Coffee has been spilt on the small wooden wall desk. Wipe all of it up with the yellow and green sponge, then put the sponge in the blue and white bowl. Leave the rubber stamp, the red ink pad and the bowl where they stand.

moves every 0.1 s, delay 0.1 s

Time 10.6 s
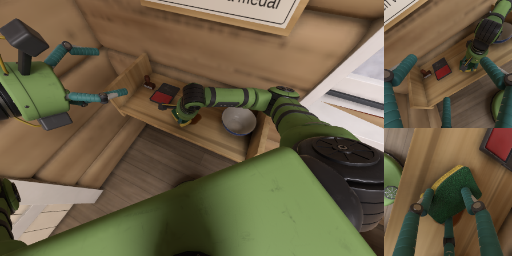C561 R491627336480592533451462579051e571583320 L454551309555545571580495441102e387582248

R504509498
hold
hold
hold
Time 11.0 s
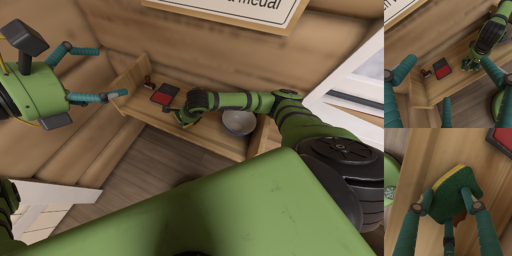C561 R493629335480592533453461579052e574584319 L455551309555545571580495441102e387582249

R502503503
R503502511
R507501520
R514501524499501500500
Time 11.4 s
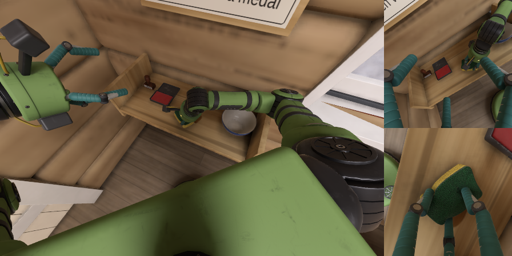C561 R493629337480592533452462579052e574584319 L455551309555545571580495441102e387582249

R520501524
R525501520
R528501514
R530501506500500499500
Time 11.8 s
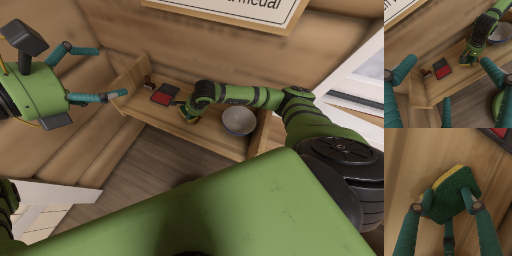C561 R500629344480592532453462580052e580581318 L455551309555545571580495441102e387582248

R526501496
R519501486
R508501479
R496502476
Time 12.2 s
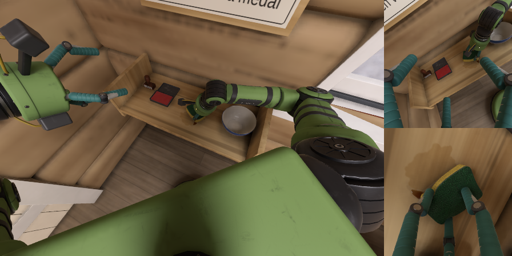C561 R508629342480592533453462580051e588578314 L454551309555545571580495441102e387582248

R485501477
R477501480
R473501485
R471501493
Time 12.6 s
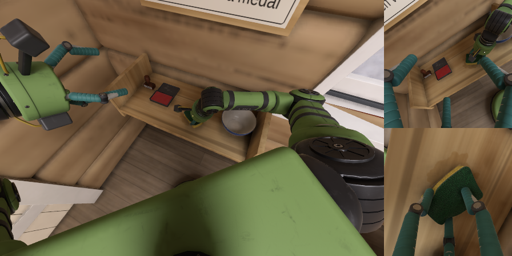C561 R503629335480592533453462580051e585581315 L455551309555545571580495441102e387582249

R474501501
R484501511
R497501518
R510500521
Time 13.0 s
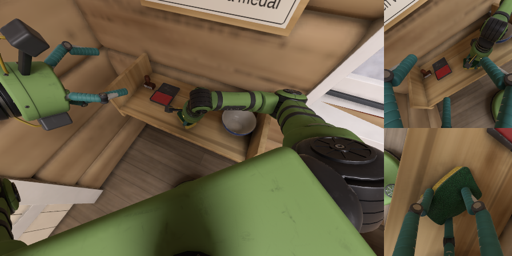C561 R496629335481593532453462580052e576584318 L455551309555545571580495441102e387582249

R520500520
R526501518
R527501514
R525501509
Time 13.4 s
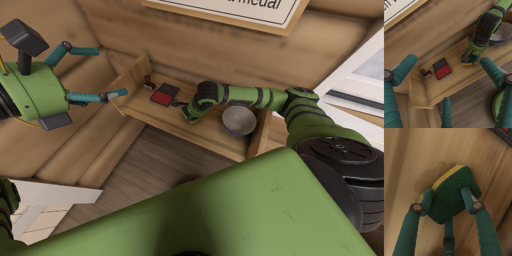C561 R501629341480593532453462580051e582581317 L455551309555545571580495441102e387582248

R520501504
R512501501
hold
hold
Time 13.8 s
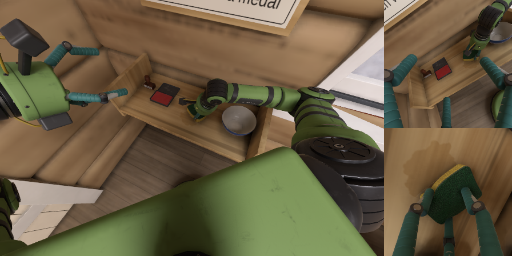C561 R509629343480592532453462580051e589578314 L455551309555545571580495441102e387582249

hold
R502495500500504500500
R505488499500508500500
R507480498500514500500
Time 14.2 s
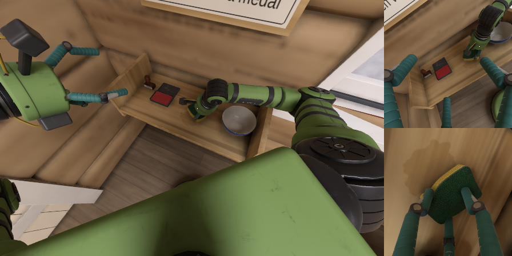C561 R509628343481593533455462581051e589578314 L455551309555545571580495441102e387582249

R509477497500518500500
R510478496500520500500
R511481496499521500500
R512485496499521500500
